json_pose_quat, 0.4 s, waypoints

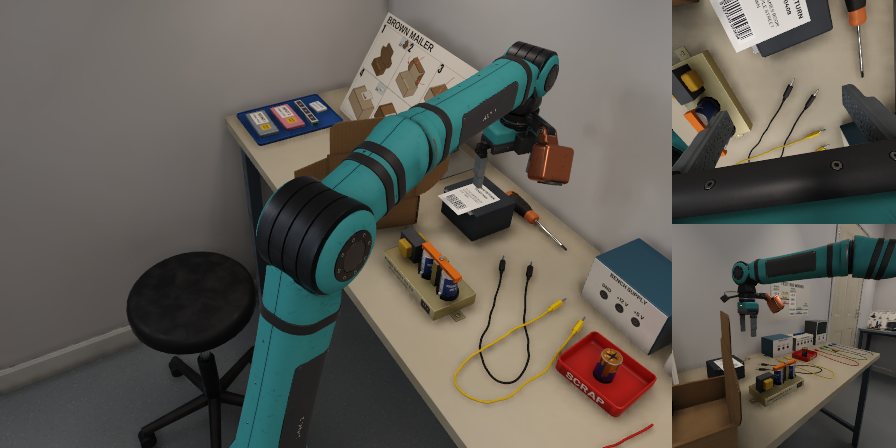R 570 506 998, 0 0 -100, 97 26 0, 110. Base. Camera 160 -434 1703, 6 76 -65, 100 -8 0
{"arm": {"position": [0.570, 0.506, 0.998], "rotation": [0.002, 0.608, 0.794, 0.001], "gripper": 0.110}, "base": [0.000, 0.000, 0.000]}

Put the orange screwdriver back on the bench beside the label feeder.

{"done": true}
